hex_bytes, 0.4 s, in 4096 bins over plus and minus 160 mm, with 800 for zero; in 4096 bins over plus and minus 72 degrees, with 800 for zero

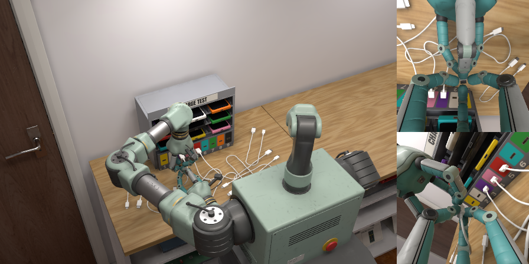R -97 1165 1117, -53 -12 84, -3 99 12, 2, tips 0 -13 145, 4 5 144, -6 5 144. L -108 1152 1134, -6 100 -2, -46 -5 -89, 13, tips 0 18 134, 14 -8 132, -8 -4 130. Base. Camera 1253, -2 66 75, 100 3 0

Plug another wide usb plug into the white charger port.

8088098087F180E804AD78008008008008008008008008006489D476480C80E722ACC8008A17FD8A579C80E710772828800800800
